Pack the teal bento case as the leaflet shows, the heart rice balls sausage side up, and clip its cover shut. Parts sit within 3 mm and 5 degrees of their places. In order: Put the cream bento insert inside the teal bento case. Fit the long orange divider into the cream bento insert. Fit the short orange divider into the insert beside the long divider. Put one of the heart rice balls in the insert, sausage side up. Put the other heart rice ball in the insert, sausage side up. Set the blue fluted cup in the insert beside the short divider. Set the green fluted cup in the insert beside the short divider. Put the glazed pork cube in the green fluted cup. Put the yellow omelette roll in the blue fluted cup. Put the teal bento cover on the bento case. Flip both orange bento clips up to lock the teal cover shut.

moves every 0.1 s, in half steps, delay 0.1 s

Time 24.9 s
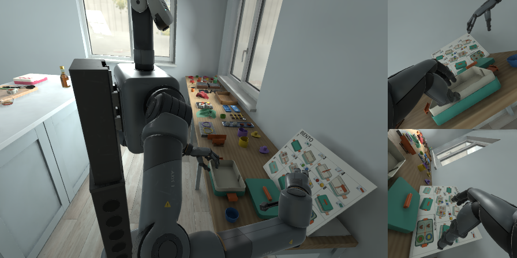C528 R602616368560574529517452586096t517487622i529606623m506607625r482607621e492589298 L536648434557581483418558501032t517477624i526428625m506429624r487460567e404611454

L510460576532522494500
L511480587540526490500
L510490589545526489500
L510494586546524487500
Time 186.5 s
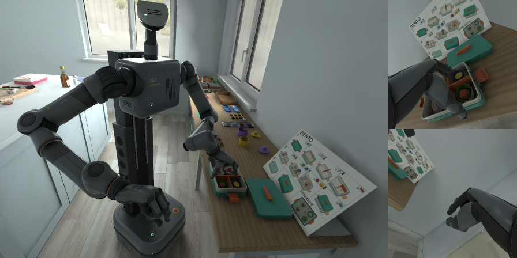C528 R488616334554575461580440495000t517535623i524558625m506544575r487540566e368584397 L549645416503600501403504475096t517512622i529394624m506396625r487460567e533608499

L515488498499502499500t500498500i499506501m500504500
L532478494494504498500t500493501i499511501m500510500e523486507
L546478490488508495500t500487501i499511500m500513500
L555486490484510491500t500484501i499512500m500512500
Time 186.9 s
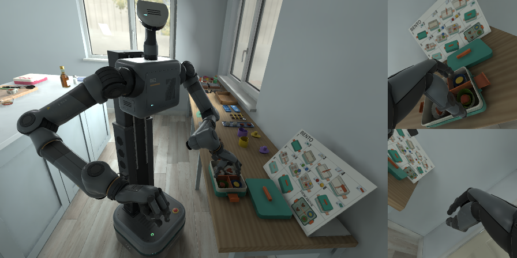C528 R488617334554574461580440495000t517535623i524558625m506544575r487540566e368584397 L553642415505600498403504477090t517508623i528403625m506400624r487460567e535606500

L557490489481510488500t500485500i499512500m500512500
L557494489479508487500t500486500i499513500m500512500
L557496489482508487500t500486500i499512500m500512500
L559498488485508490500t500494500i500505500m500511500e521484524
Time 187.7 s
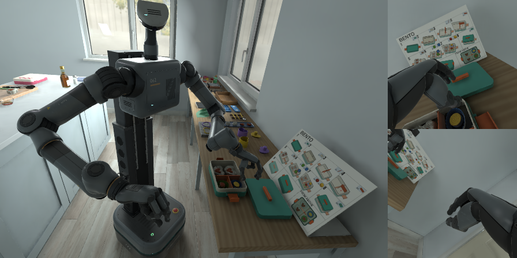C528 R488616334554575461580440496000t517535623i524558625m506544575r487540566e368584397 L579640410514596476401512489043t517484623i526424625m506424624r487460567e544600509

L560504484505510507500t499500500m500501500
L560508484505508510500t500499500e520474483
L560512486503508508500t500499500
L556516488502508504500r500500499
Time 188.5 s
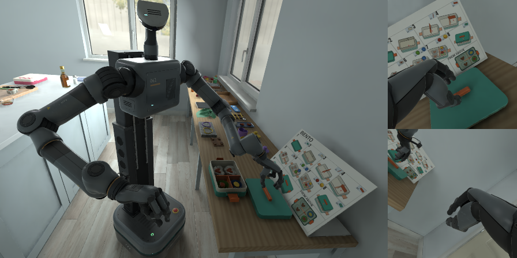C528 R488616334554575461580440495000t517535623i524558625m506544575r487540566e368584397 L600647405504598479400504501040t517482623i526425625m506425624r487460566e549594503

hold
hold
L500514503t500498500i500502500m500502500
L500528503t500496500i500505500m500505500
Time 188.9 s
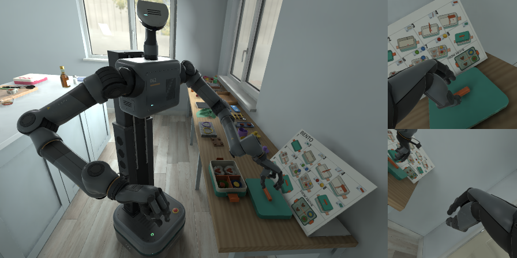C528 R488616334554575461580440496000t517535623i524558625m506544575r487540566e368584397 L600647405504597478400504501040t517482623i526425625m506425624r487460567e549594503

L500538503t500496500
L500538500t500496500i500505500m500505500
L499532501t500496500
L499524501t500499500i500499500m500499500
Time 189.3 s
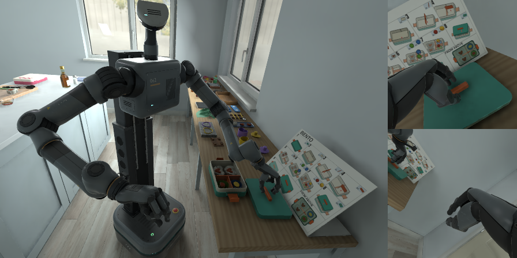C528 R488616334554575461580440495000t517535623i524558625m506544575r487540566e368584397 L600655405504598478400504501030t517477623i526430625m506431624r487460567e547596502

L500512500t500494499i500503499m500503499r500500499
Lt500499500i500501500m500501500r500501500
Lt500496500i500502500m500502500
Lt501489498i500505499m500505499r500500497
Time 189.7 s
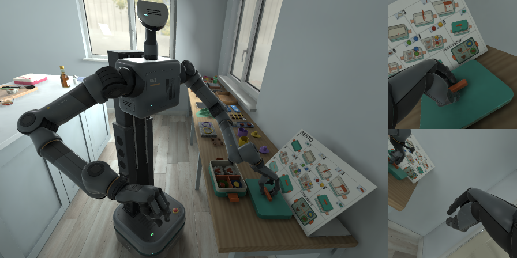C528 R488616334554575461580440496000t517535623i524558625m506544575r487540566e368584397 L600657405504598478400505501025t517474623i525432624m506433624r487460566e546597501

Lt502480494i499510497m500510497r500500497
Lt502476491i499513496m500512495r500500497
Li499511497m500510496r500500497
Lt502483493i499511497
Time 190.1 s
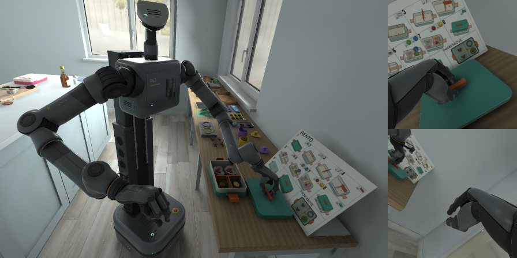C528 R488617334554575461580440495000t517535623i524558625m506544575r487540566e368584397 L600658405504598478400504501009t518463621i525437623m506438623r487460564e546597501

Lt502482493i499511497m500510497r500500497
Li499512497r500500497
Lt503480492m500511496
Li499513496m500511496r500499498
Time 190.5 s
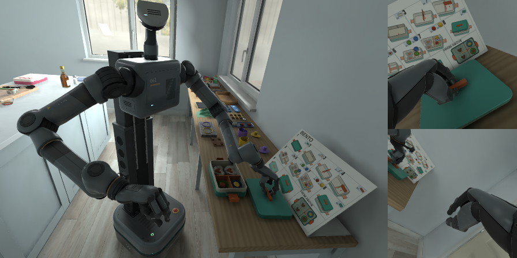C528 R488616334554575461580440495000t517535623i524558625m506544575r487540566e368584397 L600657405504597478400505501008t517464621i525438624m506439623r487460560e546597501

L500496500
L500478500
L500456500t503478491m500511495r500499499e516484509
L500440503
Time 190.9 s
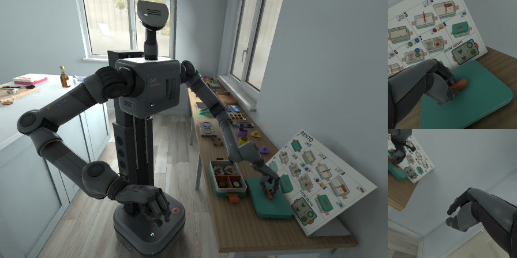C528 R488617334554575461580440495000t517535623i524558625m506544575r487540566e368584397 L600654405504597478400504501008t517464621i525439624m506440624r487459558e546597502

L495432506
L470430519r500499499
L441436536500498500500
L415460553501496501500e497512558
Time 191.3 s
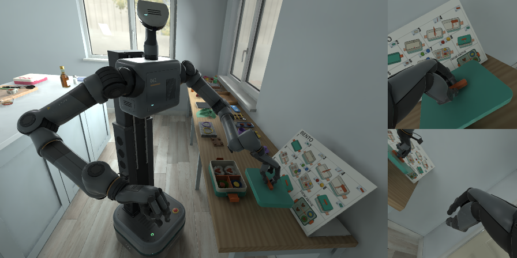C528 R488617334554575462580440495000t517535623i524558625m506544575r487540566e368584397 L596640408504597478400505501008t517464622i525439624m506440624r487458557e550594506

L400480561501496501500e487518563
L392496568500496500500e478524564
L394500566500496500500e474526560
L398506562501496501500e471524551
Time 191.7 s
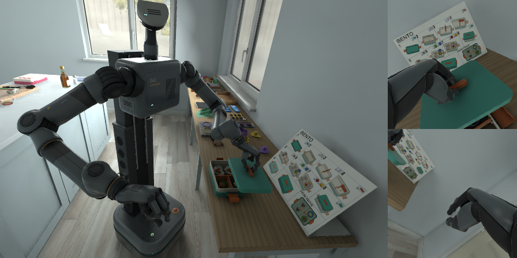C528 R488617334554575462580440496000t517535623i524558625m506544575r487540566e368584397 L575636421505597478400505498008t517464622i525439624m506440624r486458557e547598520

L408510555e472520544
L435516541501498501500e477516533
L459520525e483512519
L479516511e492506509
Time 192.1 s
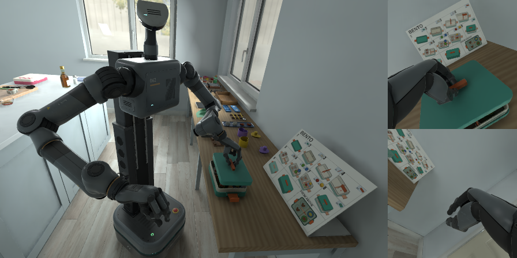C528 R488616334555574461579439496000t517535623i524558625m506544575r487540566e368584397 L558638431506598479400505496008t517464622i525439624m506440624r486458557e541602529

L492506503
hold
hold
hold
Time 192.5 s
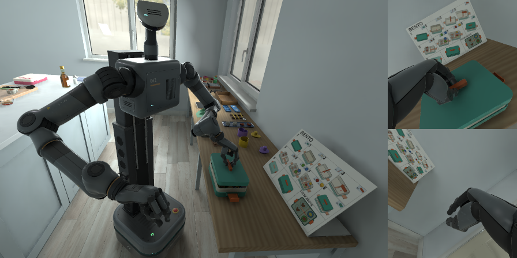C528 R488617334554575461580440495000t517535623i524558625m506544575r487540566e368584397 L556640432505598479400504496008t517464622i525439624m506440624r486458557e540603531

L500500500
L500502500
L499506499499498499500
L497512500498498496500
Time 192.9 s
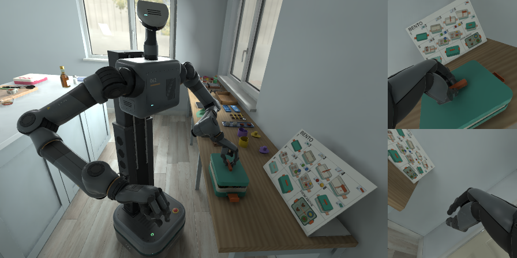C528 R488617334554575461580440495000t517535623i524558625m506544575r487540566e368584397 L556640432505598479400505496008t517464622i525439624m506440624r486458557e540603530

L497514500
L499514499500500497500
L500512500
L500510500
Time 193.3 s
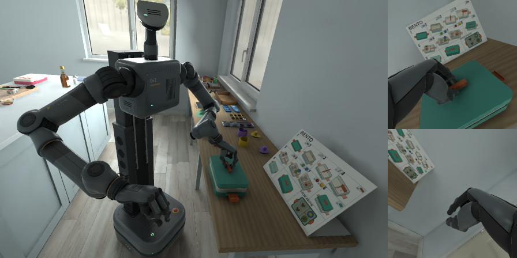C528 R488616334554575461580440495000t517535623i524558625m506544575r487540566e368584397 L556644431508597478400507495008t517464622i525439624m506440624r486458557e539604530

L500512500
L499512501
L499514501
L500518500t503479492
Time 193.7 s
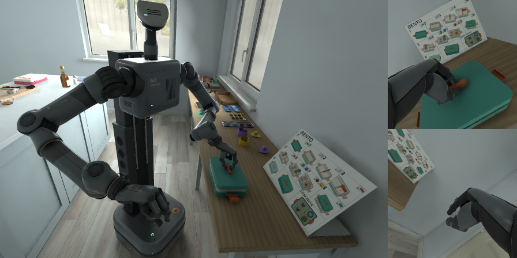C528 R488616334554575461580440495000t517535623i524558625m506544575r487540566e368584397 L556646431508597478400507495008t517464621i525439624m506440624r486458557e539604530

L500516500
hold
hold
L499516501
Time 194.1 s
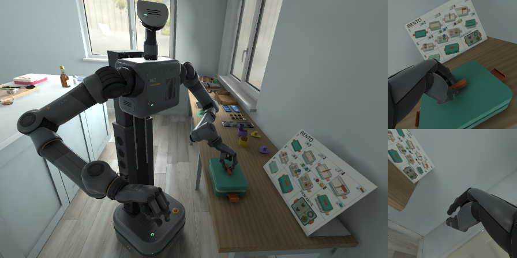C528 R488616334554574461580440496000t517535623i524558625m506544575r487540566e368584397 L556647431508597478400507495008t517464622i525439624m506440623r486458557e538604531

L499524501
L500528500
L500524500e500500497
L499524501e500500497
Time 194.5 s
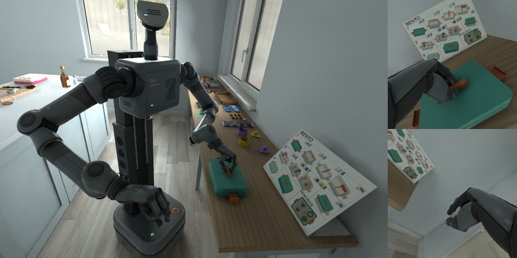C528 R488616334554574461579440496000t517535623i524558625m506544575r487540566e368584397 L556650431508597478400507495008t517464622i525439624m506440623r486458557e538605531

L499530501e496502499
L500534500e494506498
L499540501e494506498
L499540501
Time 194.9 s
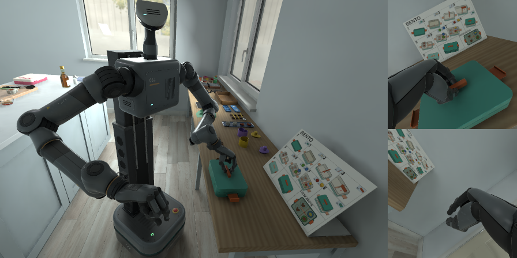C528 R487616334555574461579439496000t517535623i524558625m506544575r487540566e368584397 L556650431510597477401509495008t518463622i525439624m506440623r486458557e538605531

hold
L500530503
L500518503
L500510503503498503500
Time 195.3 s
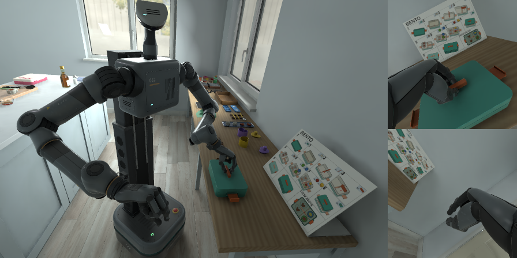C528 R487616334555574461579439496000t517535623i524558625m506544575r487540566e368584397 L556650431509597477400508495008t518463622i525438624m506439623r486458557e538605531

L500502503t502484494i499510497m500508497
L499500501t501494498i500503499m500503499
L499502501501500501500t500501500i500499500m500500499
Li500499500m500499499
